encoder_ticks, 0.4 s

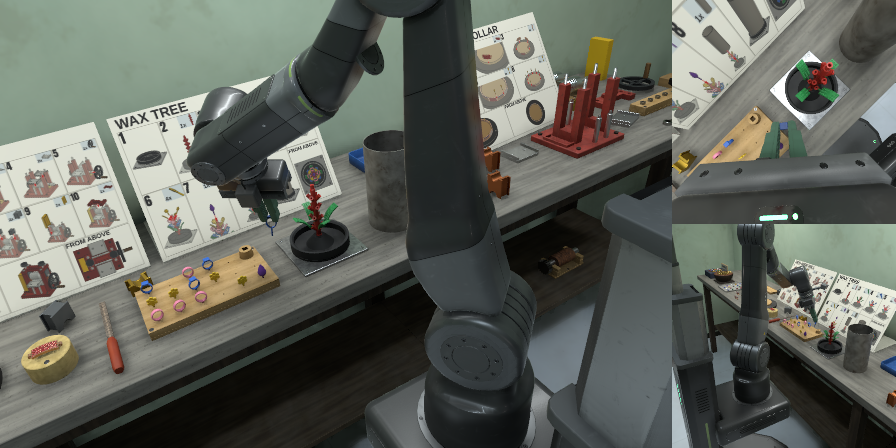R joints -36 17 104 -26 55 90, 464 126 127, 29 -23 -93, -63 -78 -1, 11. Torso joints 336. Base. Camera -280 338 584, 76 -35 -54, -47 -88 -10
1635,2246,3233,1755,2672,3069,11,336,0,0,2048

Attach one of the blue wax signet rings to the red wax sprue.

1739,2238,3187,1894,2793,3242,0,336,0,0,2048
